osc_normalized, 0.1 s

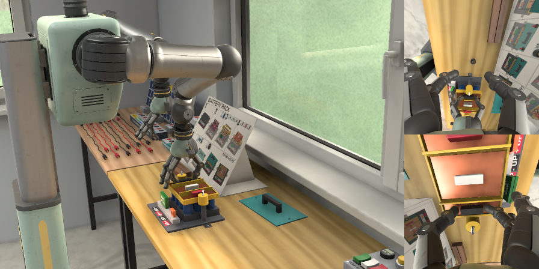R 373 91 97, -1 0 -100, -100 0 1, 47, tips 0 -34 144, 23 79 144, 0 31 146, -23 79 144. L 373 287 202, 0 -1 -100, 100 -1 0, 49, tips 0 34 145, 23 -100 131, 0 -32 147, -23 -102 129. Base. Camera -179 -1441 754, 36 89 -29, 92 -39 -4

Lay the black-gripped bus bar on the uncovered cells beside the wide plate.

[-0.004, 0.000, 0.017, 0.000, 0.000, 0.000, 0.17, 0.000, 0.000, 0.000, 0.000, 0.000, 0.000, 0.000, 0.000, 0.000, 0.000, 0.000, 0.000, 0.000, 0.000, 0.000, 0.000, 0.000, 0.000, 0.22, 0.000, 0.000, 0.000, 0.000, 0.000, 0.000, 0.000, 0.000, 0.000, 0.000, 0.000, 0.000, 0.000, 0.000, 0.000]
